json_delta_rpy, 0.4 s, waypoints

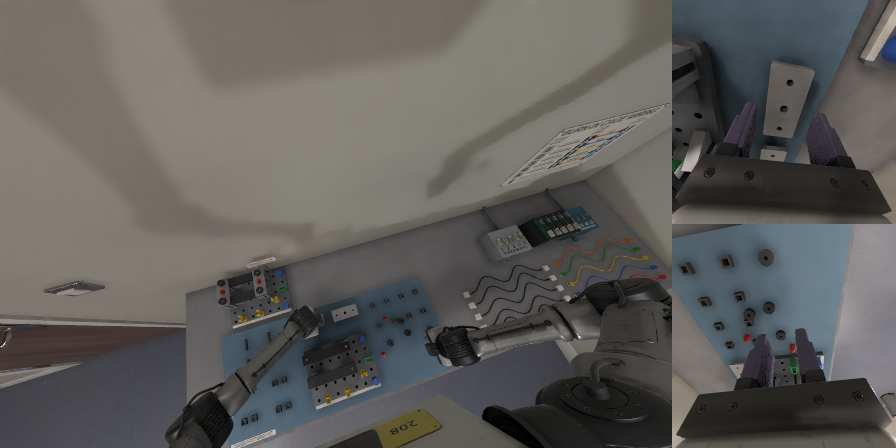R 88 -310 184, 0 0 -100, -100 -3 0, 28. L 274 66 63, 0 0 -100, 100 -2 0, 58. Base. Camera 218 -19 1011, 41 -13 -90, -30 -95 0

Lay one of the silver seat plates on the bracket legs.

{"right": {"position": {"x": -0.1, "y": -0.2, "z": 0.1}}, "left": {"position": {"x": -1.2, "y": 0.7, "z": -26.8}}}
